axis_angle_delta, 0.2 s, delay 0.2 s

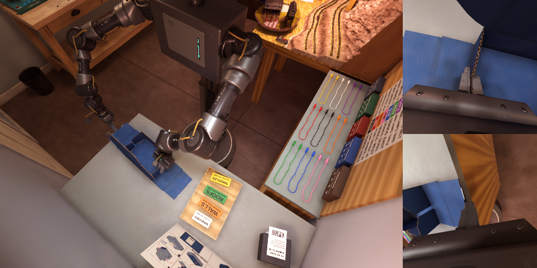R 521 -284 22, 8 42 -90, -3 -90 -43, 0. L 531 115 24, 45 -2 -89, -3 -100 0, 3. Base. Camera 663 536 1088, -36 -32 -88, -63 78 -3

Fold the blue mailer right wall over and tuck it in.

right position: 0.2 2.5 3.0; rotation: 1.00 -0.07 0.00 10.1
left position: 0.3 0.0 -0.7; rotation: -0.07 -0.90 0.44 1.4; gripper: 0.1
base: 0.0 0.0 0.0
